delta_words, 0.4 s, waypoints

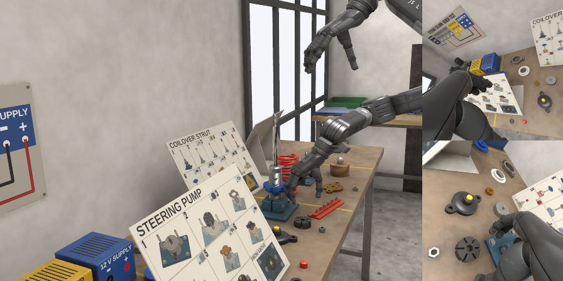R 274 475 1188, 1 100 0, -99 1 -17, 70, tips 15 4 124, 24 89 126, 7 89 125, -10 40 66, -21 39 60. L 300 66 1024, 0 100 0, 100 0 5, 96, tips 15 12 123, 21 -106 124, 4 -106 125, -13 -107 122, -28 -104 102. Base. Camera 567, -1 23 97, 100 5 0

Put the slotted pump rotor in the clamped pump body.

R left 10 down 26 near 17 tipleft 1 open 1t500500500i500500500m500500500r500500500l500500500 L right 0 tipaway 0
